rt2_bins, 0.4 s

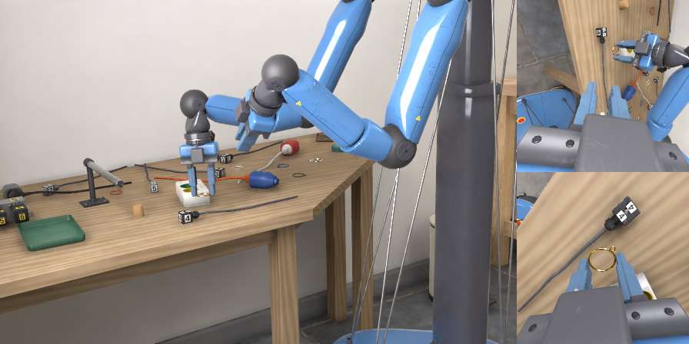R 566 -141 65, 0 13 -99, 93 -37 -5, 37. L 519 89 236, 19 -66 -73, -14 -75 64, 20. Base. Camera 931 1516 573, -29 -92 -27, -95 31 -5

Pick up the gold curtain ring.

0 131 133 145 144 139 76 166 128 128 128 128 128 128 202 128 128 128
